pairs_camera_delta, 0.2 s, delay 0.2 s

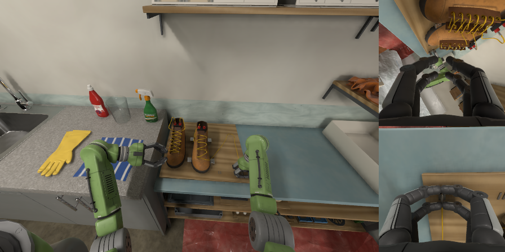R 285 263 775, -1 74 67, -100 -4 3, 0, tips 18 -7 129, 18 5 129, -18 8 130, -18 -8 130. L -118 131 640, 84 14 52, 1 -97 24, 14, tips 19 15 146, 18 -15 147, -18 -15 147, -18 15 146. Base. Camera 723, 1 -74 -67

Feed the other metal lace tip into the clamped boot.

R: position x=-4 y=-23 z=-21 rotation rx=+0.3 ry=-0.9 rz=-1.9 thumb thumb_x=+0 thumb_y=+2 thumb_z=-1 index index_x=+0 index_y=-4 index_z=-2 middle middle_x=+0 middle_y=-6 middle_z=-3 ring ring_x=+0 ring_y=+6 ring_z=-3 | L: grip=-1 thumb thumb_x=+0 thumb_y=-1 thumb_z=+0 index index_x=+0 index_y=+0 index_z=+0 middle middle_x=+0 middle_y=+0 middle_z=+0 ring ring_x=+0 ring_y=-1 ring_z=+0 | base forward=+0 left=+0 turn_left=+0.0
